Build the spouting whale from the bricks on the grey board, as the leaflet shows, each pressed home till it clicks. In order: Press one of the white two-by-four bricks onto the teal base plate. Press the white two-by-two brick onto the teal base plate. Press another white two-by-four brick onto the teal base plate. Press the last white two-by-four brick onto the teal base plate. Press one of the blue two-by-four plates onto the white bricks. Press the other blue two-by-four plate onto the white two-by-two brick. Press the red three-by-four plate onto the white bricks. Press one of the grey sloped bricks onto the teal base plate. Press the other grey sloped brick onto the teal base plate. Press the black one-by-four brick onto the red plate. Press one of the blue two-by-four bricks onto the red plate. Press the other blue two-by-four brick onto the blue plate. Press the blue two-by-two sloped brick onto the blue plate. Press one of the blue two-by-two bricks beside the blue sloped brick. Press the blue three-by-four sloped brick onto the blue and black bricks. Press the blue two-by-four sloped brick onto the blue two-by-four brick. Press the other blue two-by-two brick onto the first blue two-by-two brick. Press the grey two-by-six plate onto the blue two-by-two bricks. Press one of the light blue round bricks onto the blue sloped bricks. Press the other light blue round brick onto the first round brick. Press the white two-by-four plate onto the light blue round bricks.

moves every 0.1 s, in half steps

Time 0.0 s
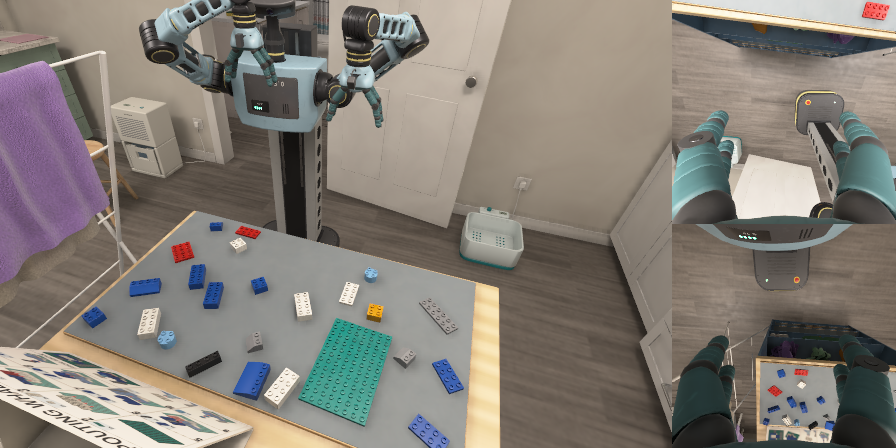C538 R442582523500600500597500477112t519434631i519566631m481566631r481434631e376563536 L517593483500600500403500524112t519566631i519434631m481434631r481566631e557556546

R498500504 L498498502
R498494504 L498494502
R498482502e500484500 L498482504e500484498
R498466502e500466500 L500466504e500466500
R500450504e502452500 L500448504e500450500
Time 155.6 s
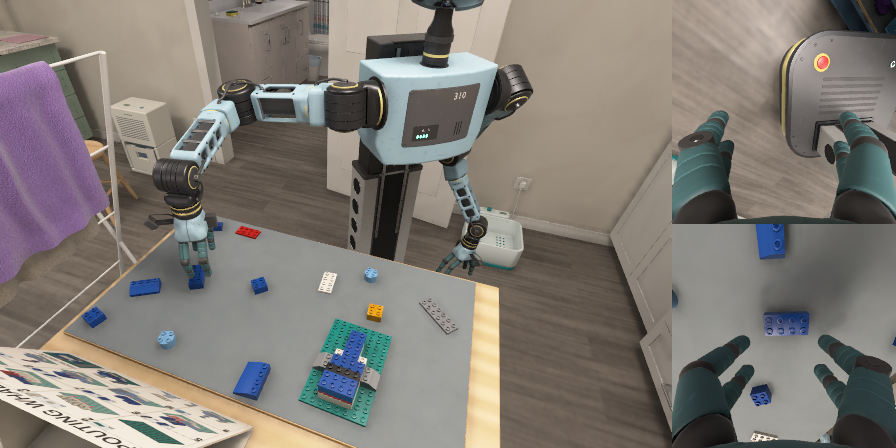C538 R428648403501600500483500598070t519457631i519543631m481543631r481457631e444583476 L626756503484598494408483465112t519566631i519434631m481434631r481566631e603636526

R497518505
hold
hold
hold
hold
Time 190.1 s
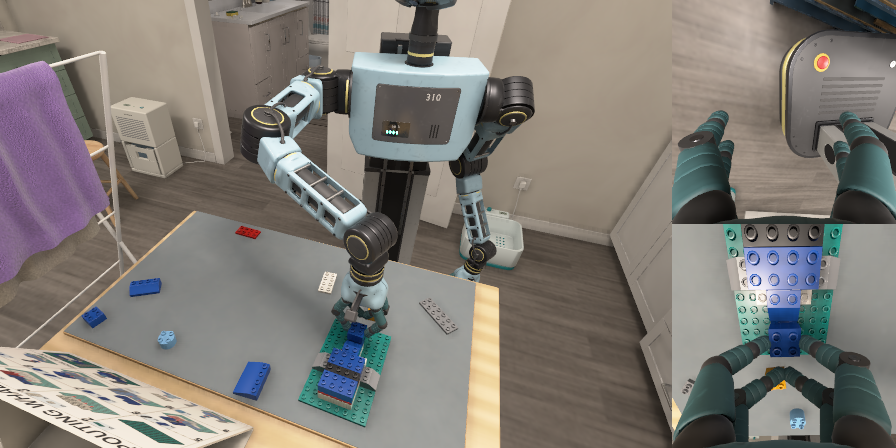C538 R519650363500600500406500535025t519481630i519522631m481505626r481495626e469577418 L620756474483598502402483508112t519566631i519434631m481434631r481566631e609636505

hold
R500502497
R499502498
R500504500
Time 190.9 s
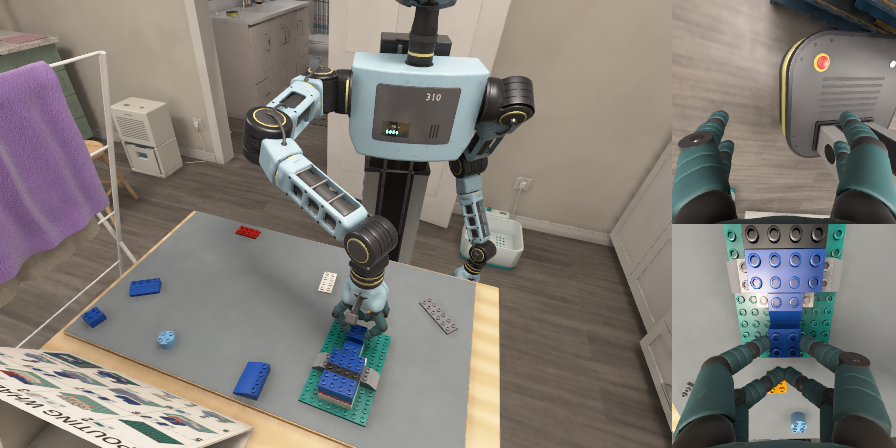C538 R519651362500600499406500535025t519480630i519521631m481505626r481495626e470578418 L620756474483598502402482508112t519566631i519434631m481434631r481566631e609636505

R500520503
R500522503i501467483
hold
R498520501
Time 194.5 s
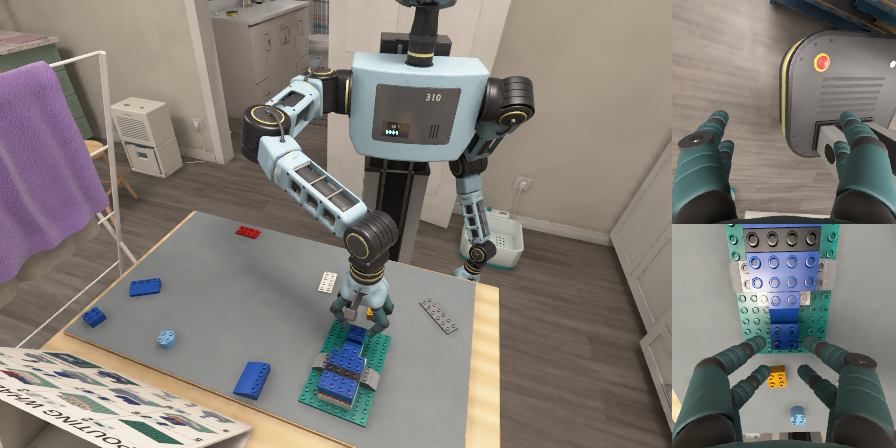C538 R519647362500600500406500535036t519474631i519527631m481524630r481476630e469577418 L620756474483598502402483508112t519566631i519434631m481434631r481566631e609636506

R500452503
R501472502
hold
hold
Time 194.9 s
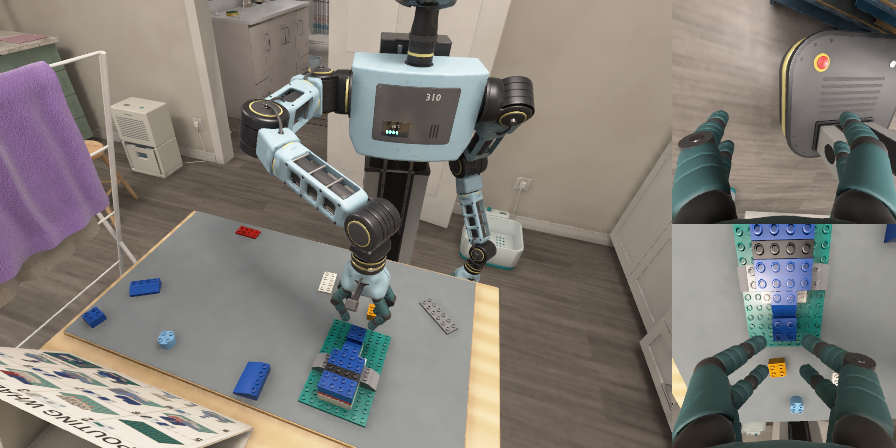C538 R519642362500600500407500535036t519474630i519526631m481526631r481474631e469574418 L620756474483598502402483508112t519566631i519434631m481434631r481566631e609636506

hold
hold
B499497507
B496493520
B493487536
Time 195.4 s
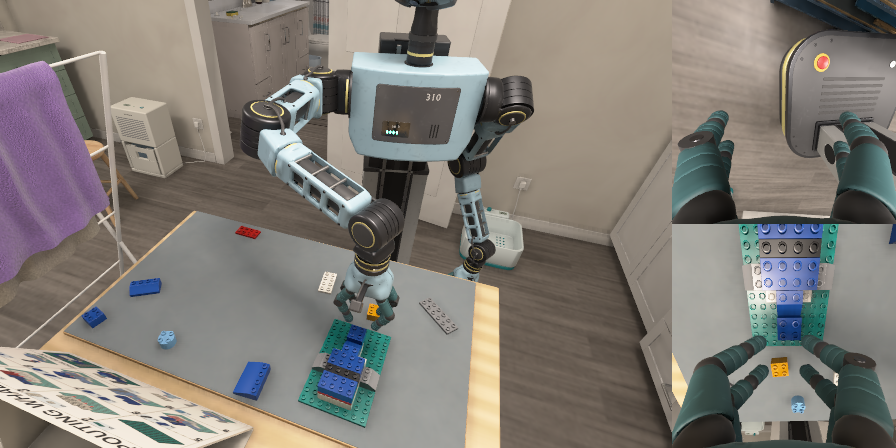C538 R521642362500600501406500533036t519474630i519526631m481526631r481474631e469574417 L619756476482598501402482506112t519566631i519434631m481434631r481566631e608636508

B491483548
B490479559
B488476567
B487473572
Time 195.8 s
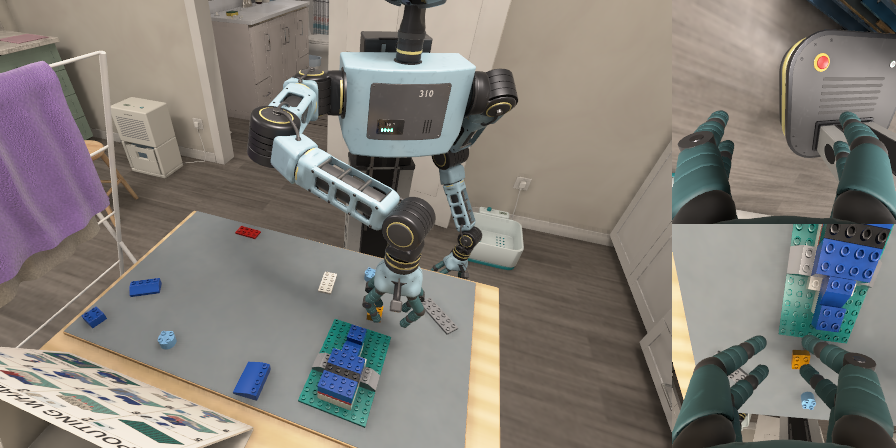C538 R535642363500600500401500517036t519474630i519526631m481526631r481474631e475574408 L613756493483598498402482489112t519566631i519434631m481434631r481566631e596636521

B487473574
B488473573
B489475568
B490478560
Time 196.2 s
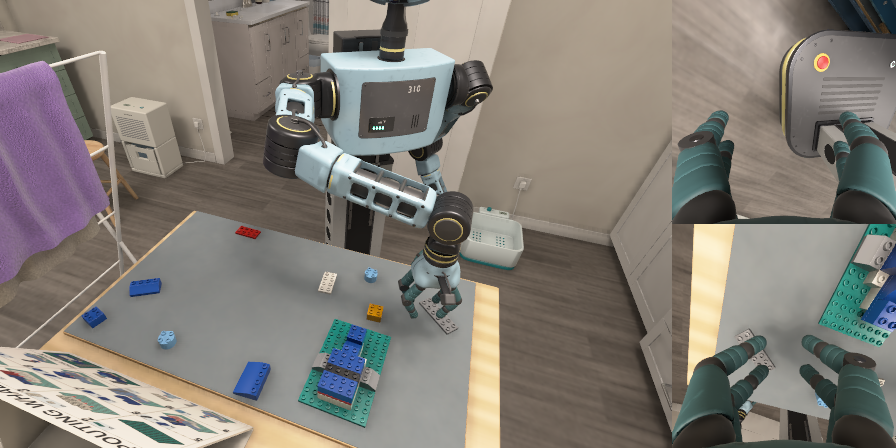C538 R553642368500600500400500495036t519474630i519526631m481526631r481474631e485574399 L601756511483598494407483468112t519566631i519434631m481434631r481566631e578636535

B491482550
B493487538
B495492523
B498497509
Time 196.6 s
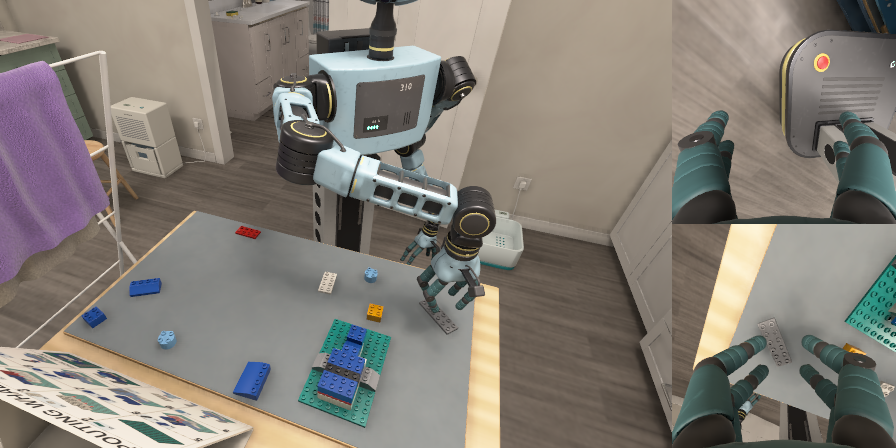C538 R562642372500600500401500483036t519474630i519526631m481526631r481474631e491574395 L593756520484598493411483458112t519566631i519434631m481434631r481566631e567636541

hold
hold
hold
hold
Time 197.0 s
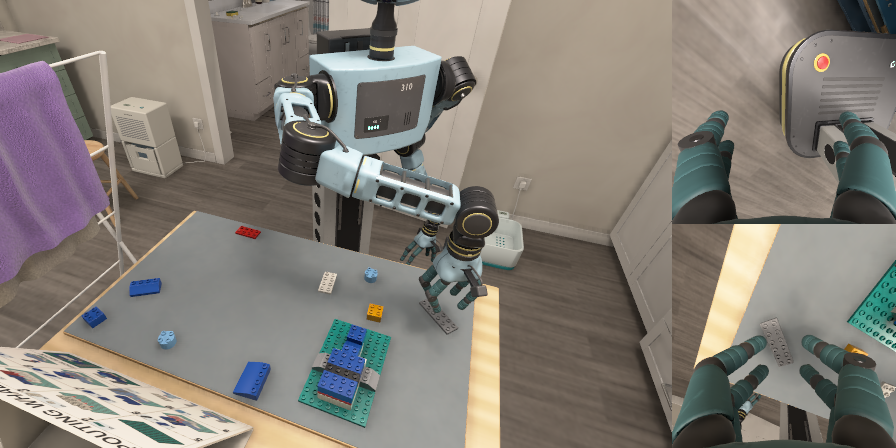C538 R562642372500600500401500483036t519474630i519526631m481526631r481474631e491574395 L593756520484598493411482457112t519566631i519434631m481434631r481566631e567636542

R494498501t500498500i500502500m500502500r500498500
R479500497500496500500t500486500i500514500m500514500r500486500
R456500488500492500500t500483500i500517500m500517500r500483500
R418500476500482500500t500487500
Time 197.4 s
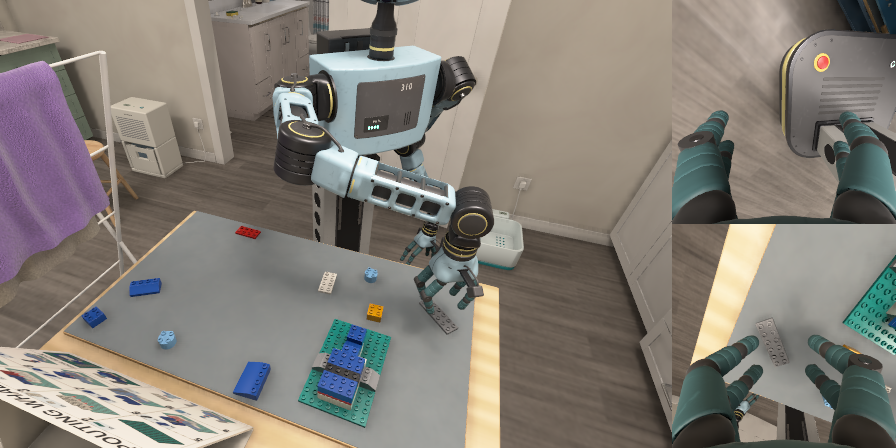C538 R559642371500600500402500481057t519463631i519536631m481535631r481464631e488574395 L593756520484598493411482457112t519566631i519434631m481434631r481566631e567636542

R382500463500470500500i500507500
R357500456500458500500r500497500
R344500452500450500500
R340502450500444502500
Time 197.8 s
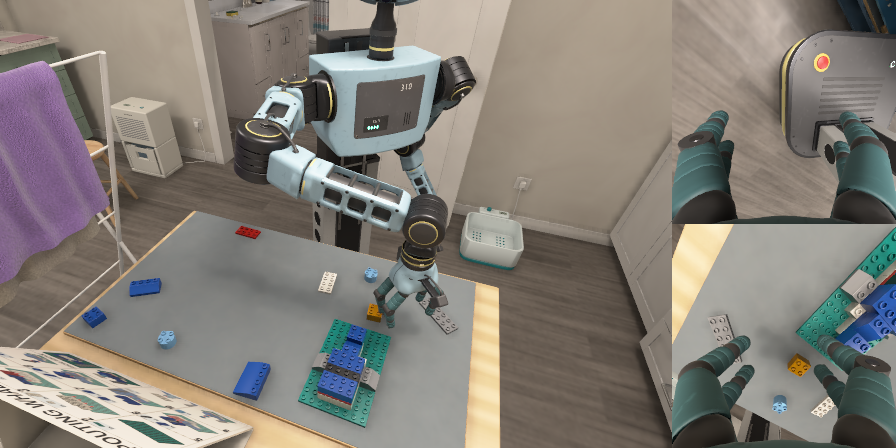C538 R537643364500600500408500461069t519457631i519543631m481542631r481457631e469574395 L593756520484598493411483457112t519566631i519434631m481434631r481566631e567636542

R340502450500440502500
R340502450500438502500
R338500450500436502500e408500540
R339500452500436502500e419502541
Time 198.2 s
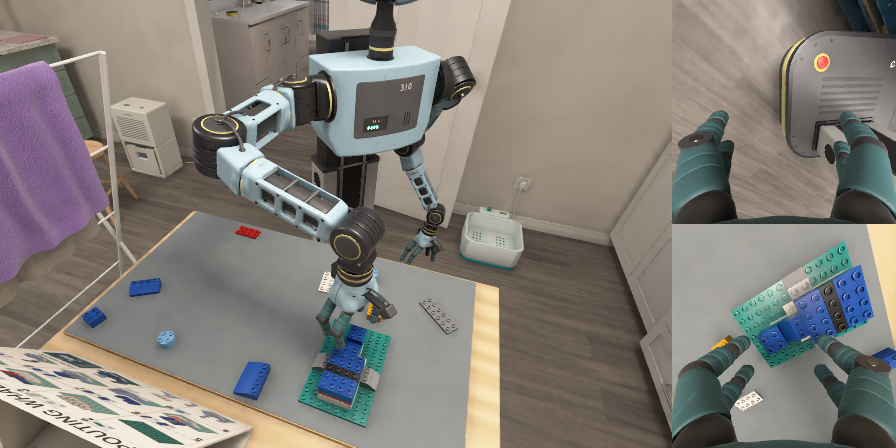C538 R510643355501600500428500430069t519457631i519543631m481543631r481457631e450574401 L592756520484598493411483457112t519566631i519434631m481434631r481566631e567636542

R341500452500438502500e432500539
R344502452500442502500
R351502453500448502500
R363504457500458502500
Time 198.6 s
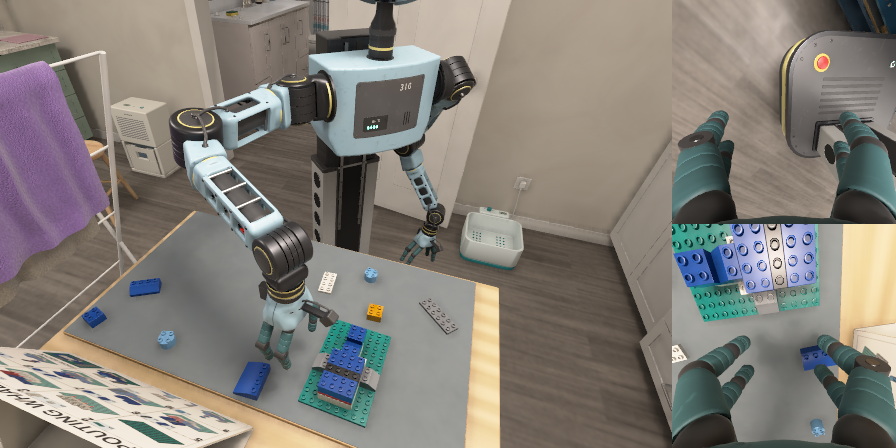C538 R482644346501600500457500410069t519457631i519543631m481543631r481457631e439575408 L592756520484598493411483457112t519566631i519434631m481434631r481566631e567636541

R380508463500468502500
R408518474500476502500
R433530480498484502500
R460532489
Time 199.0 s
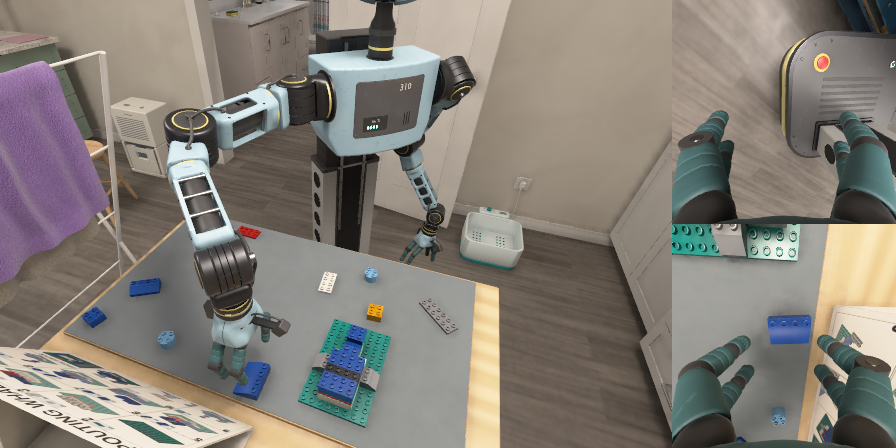C538 R466646341501600501472501404069t519457631i519543631m481543631r481457631e436576410 L592756520484598493411483457112t519566631i519434631m481434631r481566631e567636541

R481526496
R494516501
R500508502500500500500
hold
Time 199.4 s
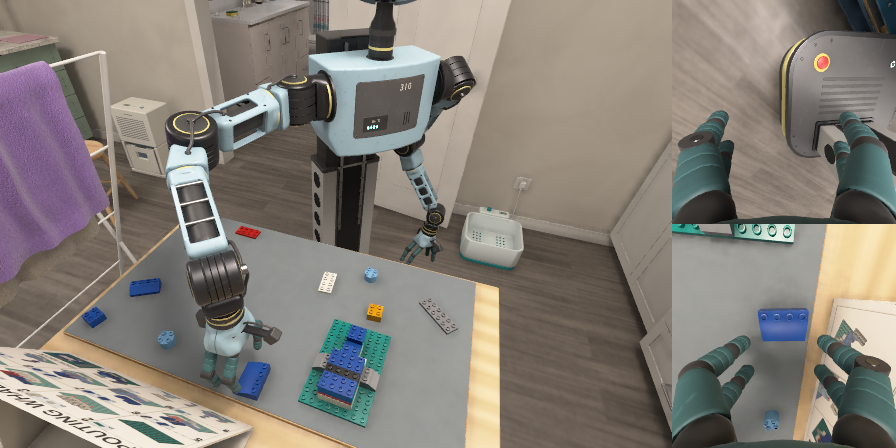C538 R462651340500600500474500403069t519457631i519543631m481543631r481457631e437578410 L592756520484598493411483457112t519566631i519434631m481434631r481566631e567636541

hold
hold
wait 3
R504496503
hold
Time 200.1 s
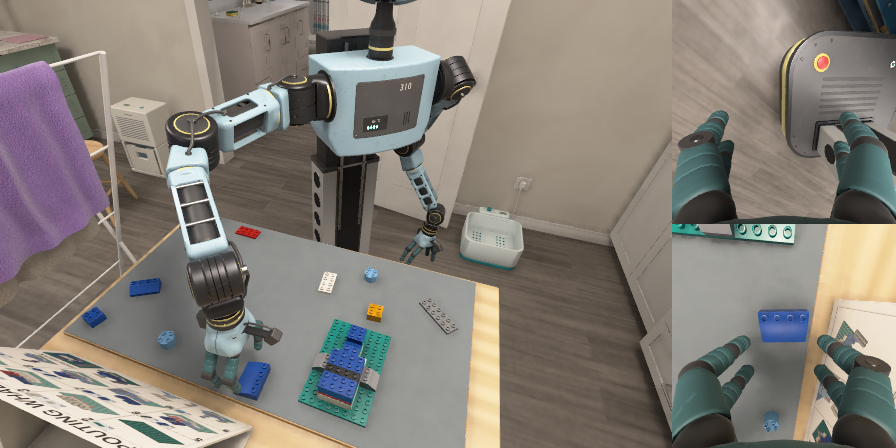C538 R462651340500600501474501403069t519457631i519543631m481543631r481457631e437578409 L592756520484598493411483457112t519566631i519434631m481434631r481566631e567636541

hold
hold
R502508502
R504516501498500500500
R506522501
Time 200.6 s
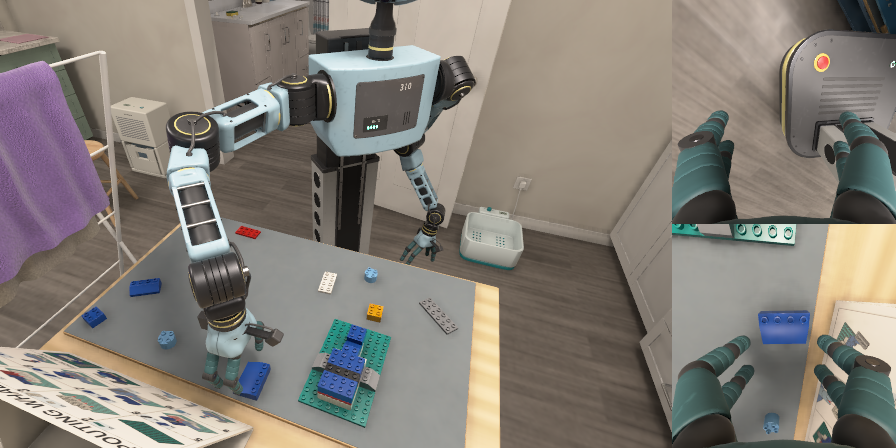C538 R463652340500600500474500403069t519457631i519543631m481543631r481457631e437578409 L592756520484598493411483457112t519566631i519434631m481434631r481566631e567636541

R508524501498498500500
R506528501
R502534502
R500532502
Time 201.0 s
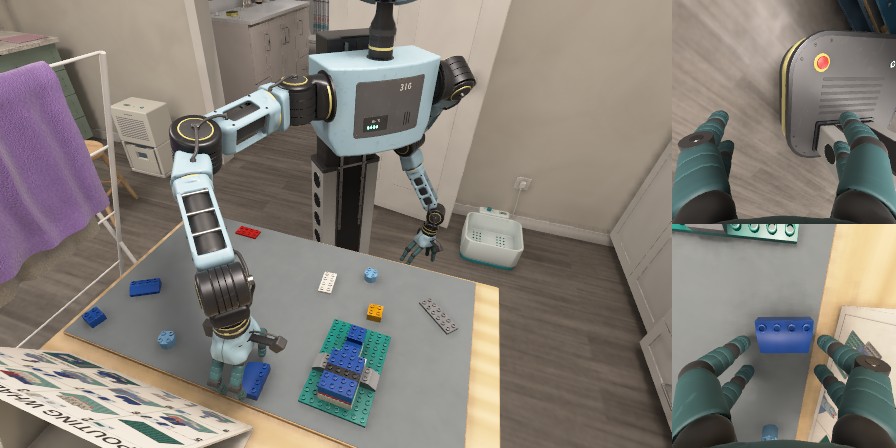C538 R464657339500600500475500403069t519457631i519543631m481543631r481457631e438580408 L592756520484598493411483457112t519566631i519434631m481434631r481566631e567636541

R500524502t500507500i500494500m500493500r500506500
R502514502t500513500i500488500m500487500r500512500
R502506502t500513500i500488500m500487500r500512500
Rt500499500i500501500m500488500r500512500
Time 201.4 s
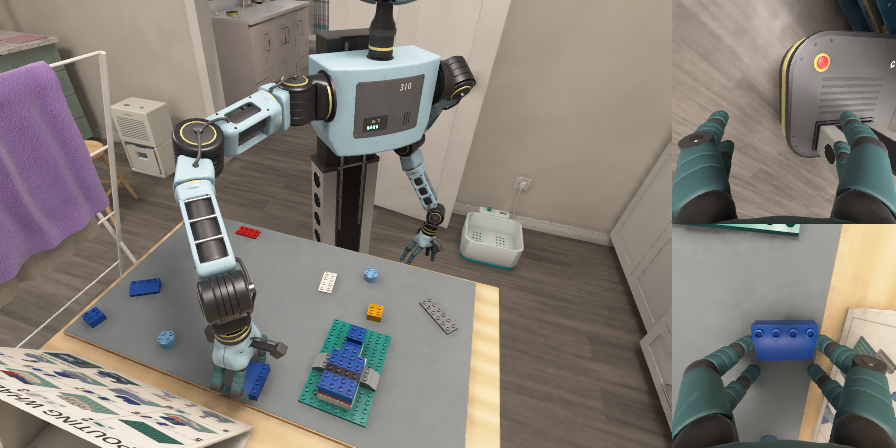C538 R464660339500600500475500403059t519464631i519539631m481533631r481466631e439581408 L592756520484598493411483457112t519566631i519434631m481434631r481566631e567636541

Rt500506499i500489499m500493499r500507499
Rt500519496i500470493m500478493r500523493
Rt500531492i500454484m500465484r500536484
R500500502t500533490i500452481m500466483r500534483
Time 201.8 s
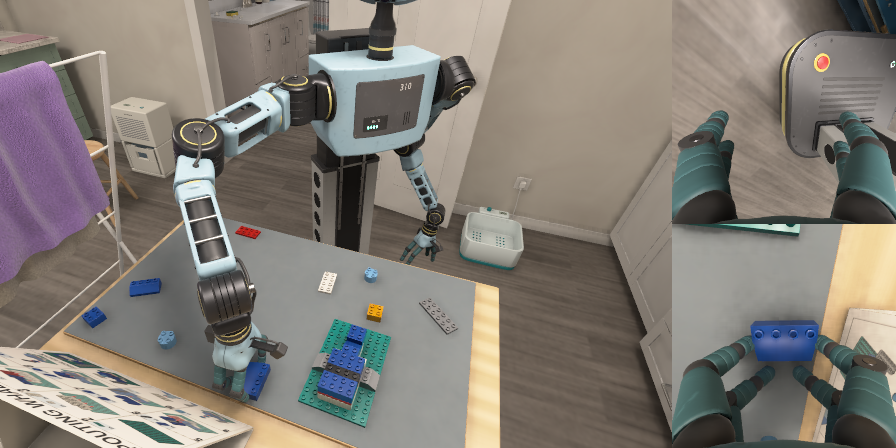C538 R464661339500600500475500403057t519464630i519538631m481511625r481489626e439581408 L592756520484598493411483457112t519566631i519434631m481434631r481566631e567636541

Rt500537488i500448478m500477487r500523487
Rm500484491r500516491
Rt500536488
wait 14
R500496502
R500492502500502500500
R504476499500508500500
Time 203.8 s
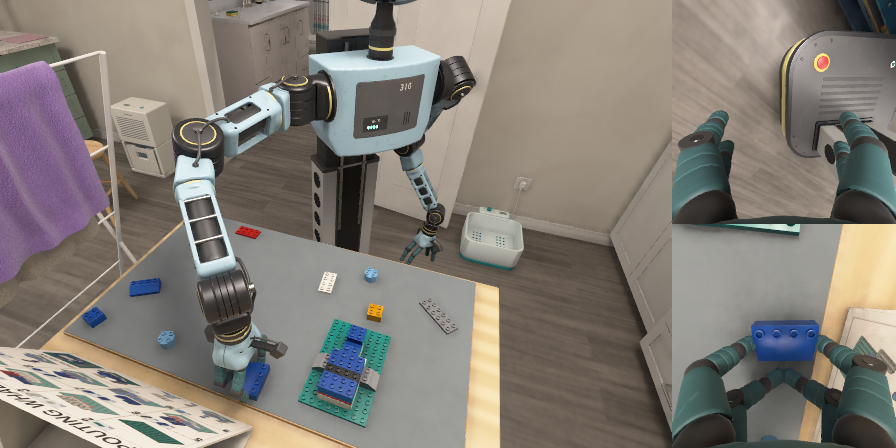C538 R463660339500600500474500403057t519465630i519538631m481505623r481494624e439581408 L592756520484598493411483457112t519566631i519434631m481434631r481566631e567636541

R512460498500520500500
R526448497500550500500
R538446495500580500500e511480489
R545454492500604500500e520480485
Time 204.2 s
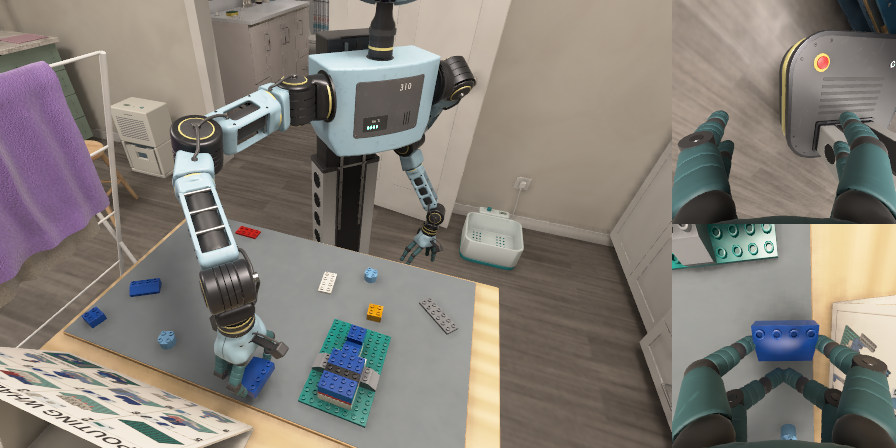C538 R466654339500600500458500409057t519465630i519538631m481505623r481494624e439578407 L592756520484598493411483457112t519566631i519434631m481434631r481566631e567636541

R545462492500618500500
R541470493500622500500
R537476493500624500500
R537478493500624500500
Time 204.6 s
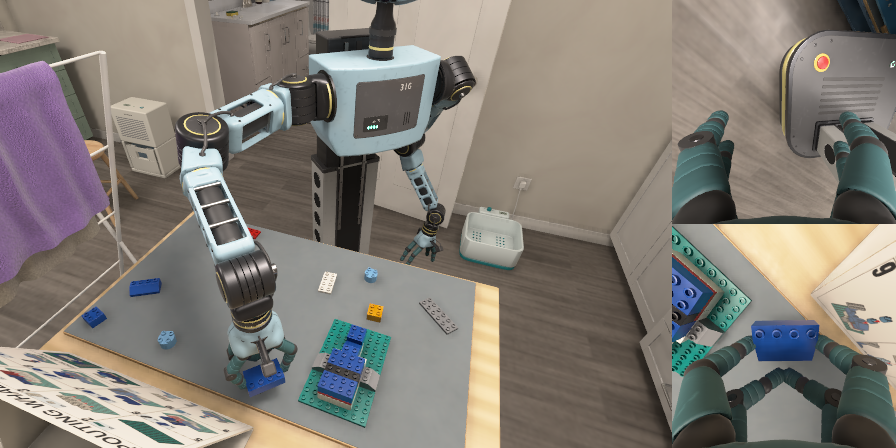C538 R473648337500600500410500457057t519465630i519538631m481505623r481494624e443576405 L592756520484598493411483457112t519566631i519434631m481434631r481566631e567636541

R536480495500624500500
R536480495500624500500
R533482494500624500500e525490489
R533482494500624500500
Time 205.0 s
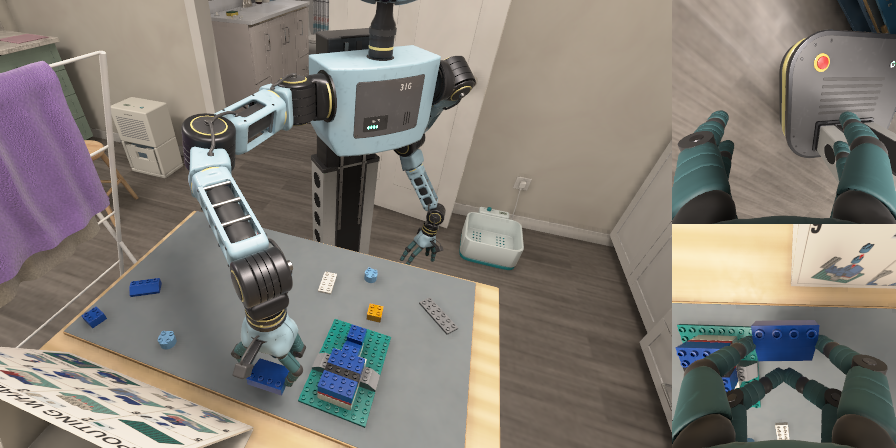C538 R480645335500600501408500538056t519465630i519538631m481505623r481494624e447576403 L592756520484598493411483457112t519566631i519434631m481434631r481566631e567636541

R532484496498624502500
R532486496500626502500
R532488496500626500500
R531488494500624500500
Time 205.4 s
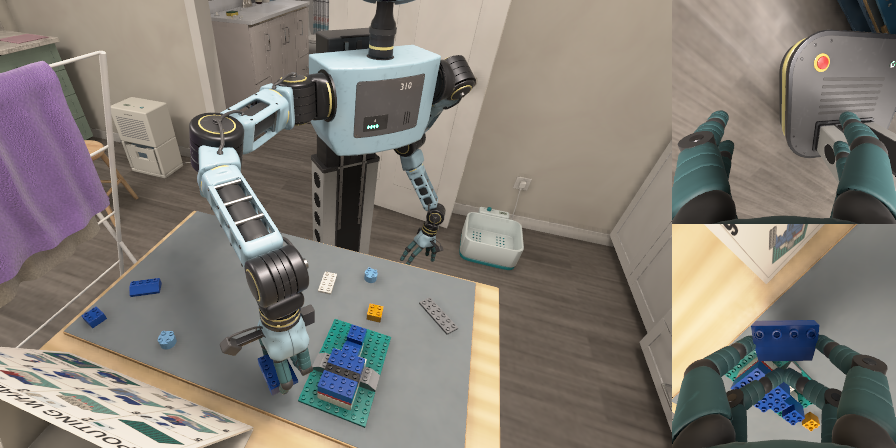C538 R485643334499600501450499587056t519465630i519538631m481505623r481494624e451574401 L592756520484598493411483457112t519566631i519434631m481434631r481566631e568636541

R532490496498624500500
R532488496498624500500e525492489
R534488496500624500500e527490490
R533488494500624500500e531488490
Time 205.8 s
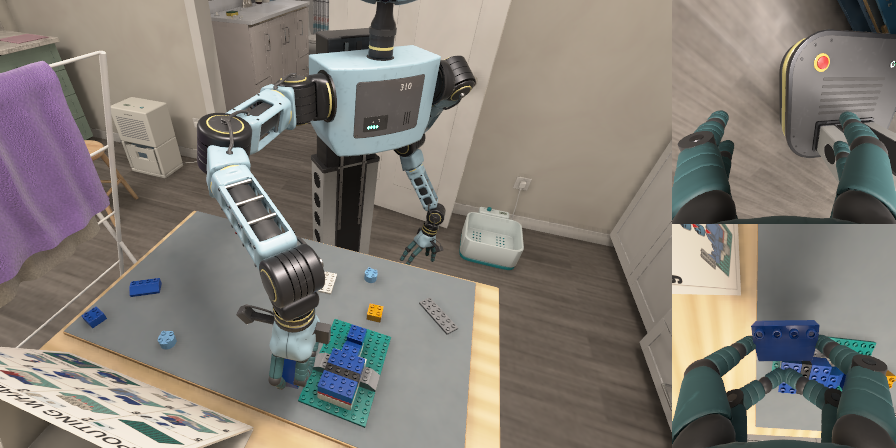C538 R491641333500600500531500595056t519465630i519538631m481505623r481494624e455573399 L592756520484598493411483457112t519566631i519434631m481434631r481566631e567636541

R535488493500626500500
R535488493500626500500
R537488493500624500500
R540492495500620500500
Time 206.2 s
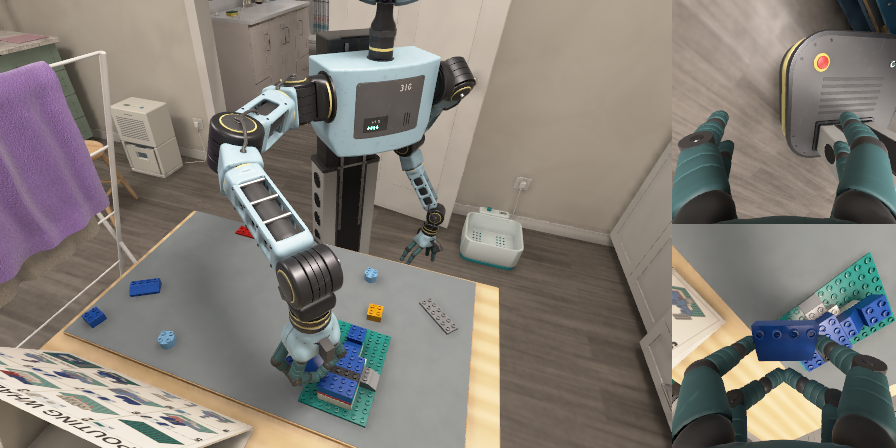C538 R497639331500600501588499548056t519465630i519538631m481505623r481494624e460572397 L592756520484598493411483457112t519566631i519434631m481434631r481566631e567636542

R540494495498616500500
R540500495498604500500
R537506493498590500500
R529522494500568498500
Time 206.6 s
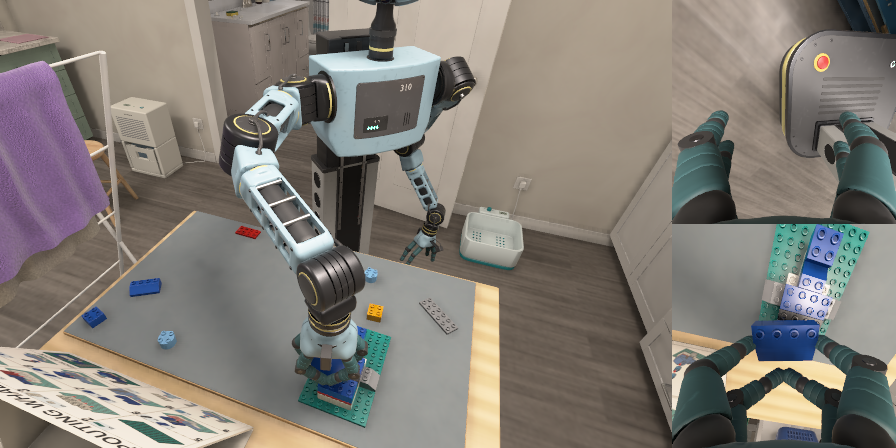C538 R503639330500600500600500492056t519465630i519538631m481505623r481494624e466572396 L592756520484598493411483457112t519566631i519434631m481434631r481566631e567636542

R522534497500544498500
R512536500500524500500
R504528501
R502518502
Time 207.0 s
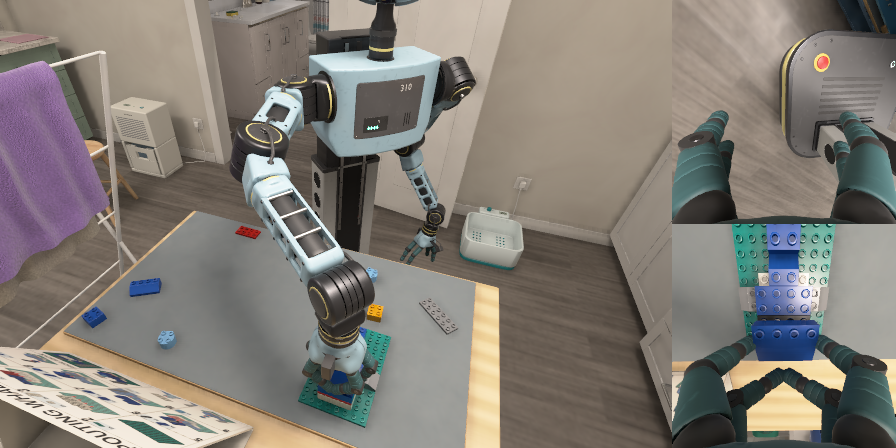C538 R506645329500600501594500466056t519465630i519538631m481505623r481494624e470575395 L592756520484598493411483457112t519566631i519434631m481434631r481566631e567636542

hold
R500502502
hold
hold
hold
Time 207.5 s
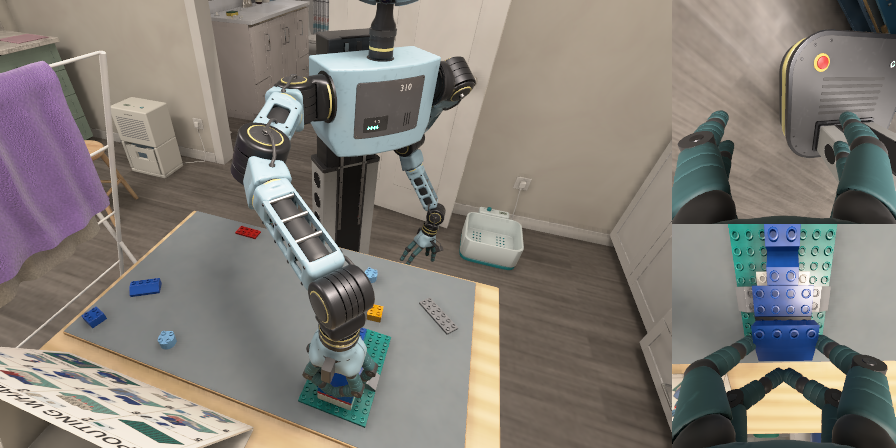C538 R506646329500600500594500466056t519465630i519538631m481505623r481494624e471576395 L592756520484598493411483457112t519566631i519434631m481434631r481566631e567636542

R499498506
R499500508
hold
hold
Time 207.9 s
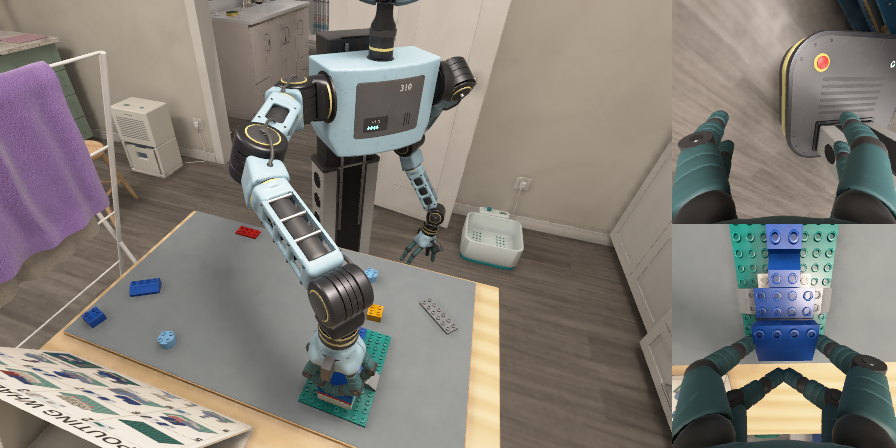C538 R506647330500600500594500466056t519465630i519538631m481505623r481494624e470576395 L592756520484598493411483457112t519566631i519434631m481434631r481566631e567636542

R501500504
R500502502
R500504502
R500506502
R500506502
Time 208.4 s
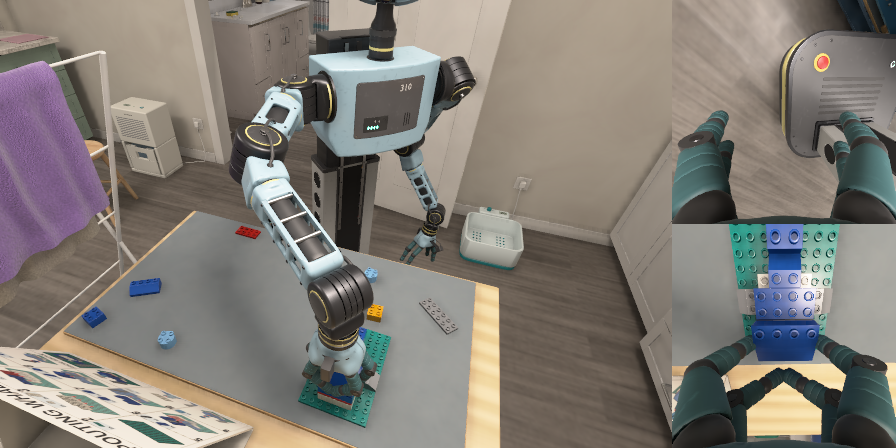C538 R506647330500600500594500466056t519465630i519538631m481505623r481494624e470576395 L592756520484598493411483457112t519566631i519434631m481434631r481566631e567636542

R500506502
hold
R500506502
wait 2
R500504502t500519497i500471494m500492496r500508496
R500502502t500499500i500499500m500501500r500501500
Rt500498500i500502500m500502500r500498500
Rt500496500i500504500m500503500r500496500
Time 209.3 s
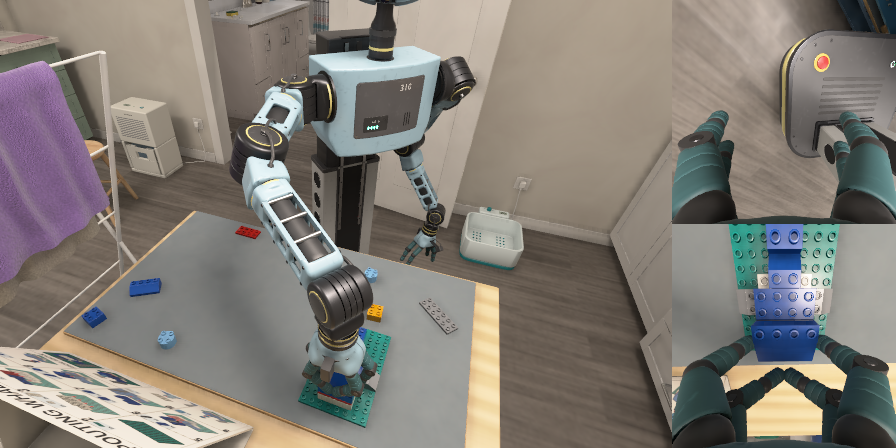C538 R506647330500600500594500466060t519464630i519539631m481507624r481494624e470576395 L593756520484598493411483457112t519566631i519434631m481434631r481566631e567636542

R500500502t500491500i500510500m500517504r500482504
Rt500488500i500511500m500529506r500471506
Rt500494501i500506500m500528506r500472506
R501496504t500502501i500498500m500520503r500480503
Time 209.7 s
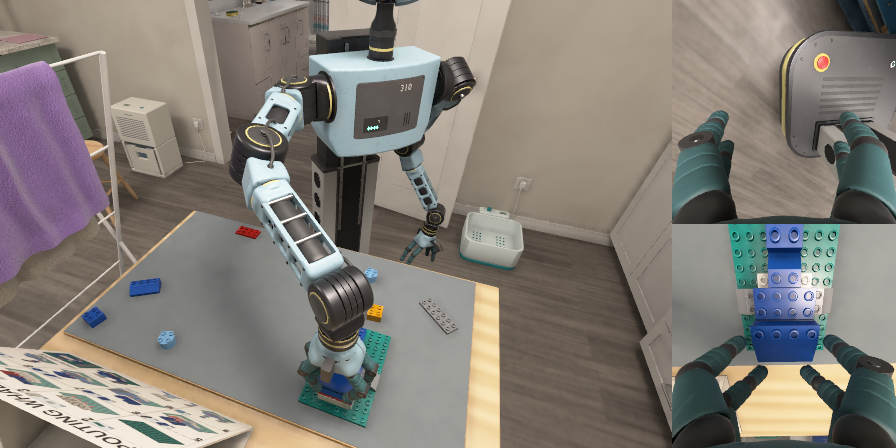C538 R506648330500600500594500466081t519452631i519549631m481530630r481469630e470576395 L592756520484598493411483457112t519566631i519434631m481434631r481566631e567636542

R500488502t500505500i500493500m500511501r500489501
R500480502m500506500
R500474502r500497500
R500474502t500506500i500495500m500493500r500506500
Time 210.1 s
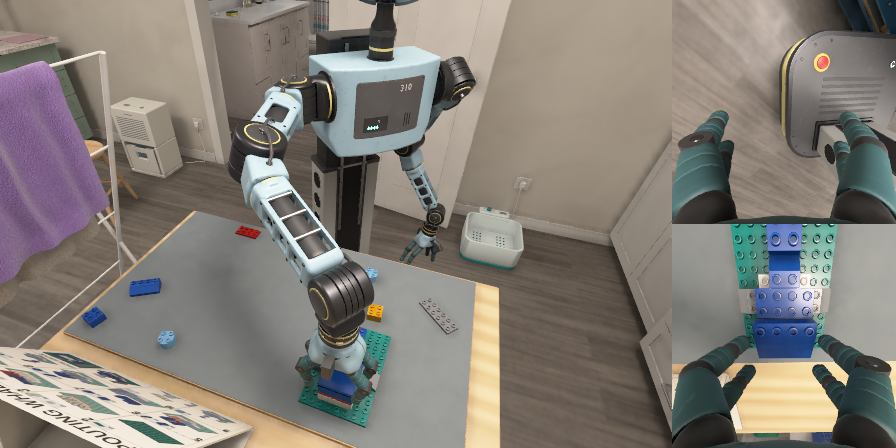C538 R506645330500600500594500466070t519457631i519543631m481541631r481459631e469575395 L592756520484598493411483457112t519566631i519434631m481434631r481566631e567636542

R499482496t500512500i500488500m500487500r500512500
R499490490498502500500t500512500i500488500r500512500
R499496490t500512500i500488500m500490500r500511500
Rt500505500i500495500m500495500r500505500
